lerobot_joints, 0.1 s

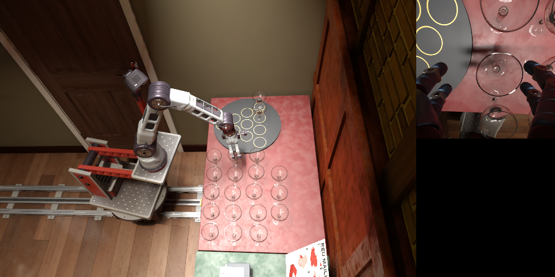R joints -17 19 117 0 35 91, 792 148 146, 14 4 -99, 28 -96 0, 111, tips 19 -63 147, 18 64 146, -18 64 147, -18 -64 147. Torso joints 312. Base. Camera 1168 -876 1852, -27 50 -82, 95 28 -13
{"j1.pos": -17.1, "j2.pos": 19.5, "j3.pos": 116.9, "j4.pos": -0.1, "j5.pos": 35.3, "j6.pos": 91.1, "grip.pos": 88, "thumb_x.pos": 18.9, "thumb_y.pos": -63.4, "thumb_z.pos": 146.6, "index_x.pos": 18.4, "index_y.pos": 63.6, "index_z.pos": 146.2, "middle_x.pos": -18.4, "middle_y.pos": 63.6, "middle_z.pos": 146.9, "ring_x.pos": -18.4, "ring_y.pos": -63.8, "ring_z.pos": 146.6, "t1.pos": 312.2, "forward.pos": 0.0, "left.pos": 0.0, "turn_left.pos": 0.0}

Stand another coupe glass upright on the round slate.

{"j1.pos": -14.8, "j2.pos": 19.2, "j3.pos": 118.1, "j4.pos": -0.4, "j5.pos": 35.1, "j6.pos": 92.0, "grip.pos": 89, "thumb_x.pos": 18.9, "thumb_y.pos": -63.3, "thumb_z.pos": 146.6, "index_x.pos": 18.4, "index_y.pos": 63.9, "index_z.pos": 146.1, "middle_x.pos": -18.4, "middle_y.pos": 63.5, "middle_z.pos": 146.9, "ring_x.pos": -18.4, "ring_y.pos": -63.3, "ring_z.pos": 146.2, "t1.pos": 312.2, "forward.pos": 0.0, "left.pos": 0.2, "turn_left.pos": 0.0}
